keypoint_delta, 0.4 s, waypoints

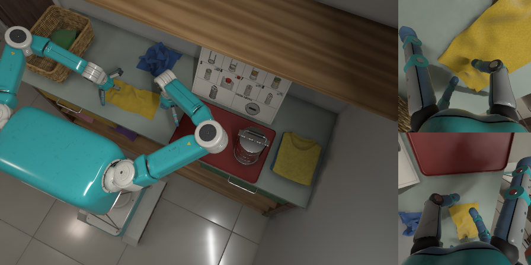R -124 1181 556, 1 100 0, -96 1 -27, 29, tips 0 -21 123, 96 0 109, 0 21 123, -96 0 109. L -430 1292 710, 11 97 21, 91 -1 -41, 38, tips 0 26 123, 93 0 111, 0 -26 123, -97 0 108. Base. Camera 1330, 0 94 34, 100 0 0

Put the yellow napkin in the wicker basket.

R500501501499500499500499498t500500500i500500500m500501500r499500500 L500500513497504476488506479t500500500i503500498m500501500r499500499 B500500500
